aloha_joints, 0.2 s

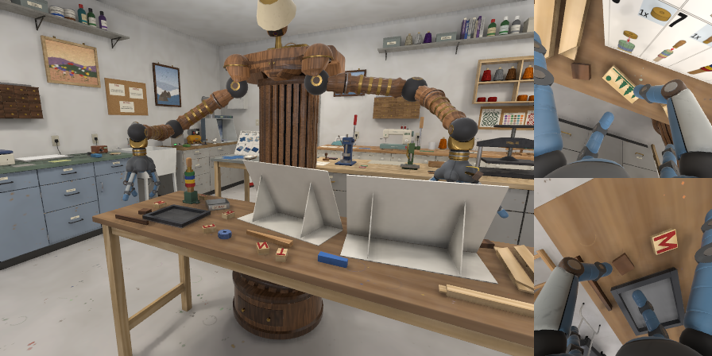R joints 66 57 -90 96 57 -93 -85, 654 -395 900, 0 0 -100, -41 91 0, 58, tips 0 -39 179, 146 0 157, 0 39 179, -146 0 157. L joints 106 86 -114 85 88 -66 139, 335 846 925, 0 0 -100, 94 -35 0, 57, tips 0 38 179, 146 0 157, 0 -38 179, -140 0 163. Torso joints 450. Base. Camera 1493 707 1236, -87 -46 -20, -47 88 0
[1.855, 1.501, -1.988, 1.484, 1.538, -1.147, 2.433, 0.29, 0.000, 0.038, 0.179, 0.146, 0.000, 0.157, 0.000, -0.038, 0.179, -0.140, 0.000, 0.163, 1.146, 0.997, -1.572, 1.667, 0.997, -1.622, -1.492, 0.30, 0.000, -0.039, 0.179, 0.146, 0.000, 0.157, 0.000, 0.039, 0.179, -0.146, 0.000, 0.157, 0.450, 0.000, 0.000, 0.000]

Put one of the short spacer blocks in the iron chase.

[1.855, 1.501, -1.988, 1.483, 1.538, -1.147, 2.432, 0.29, 0.000, 0.039, 0.179, 0.146, 0.000, 0.157, 0.000, -0.039, 0.179, -0.146, 0.000, 0.157, 1.149, 0.985, -1.583, 1.656, 0.981, -1.606, -1.499, 0.30, 0.000, -0.039, 0.178, 0.146, 0.000, 0.158, 0.000, 0.039, 0.178, -0.146, 0.000, 0.158, 0.450, 0.000, 0.000, 0.000]
